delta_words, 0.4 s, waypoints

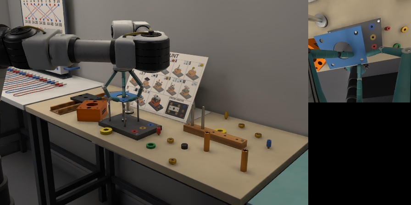R -122 424 1279, 0 100 1, 8 1 -100, 39, tips 0 -25 166, 22 13 167, -23 13 167. Base. Camera 532, 0 31 95, 100 1 0

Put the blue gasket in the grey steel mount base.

R right 1 down 5 tipaway 0 close 15t500511495i487492493m511491494 B500500500
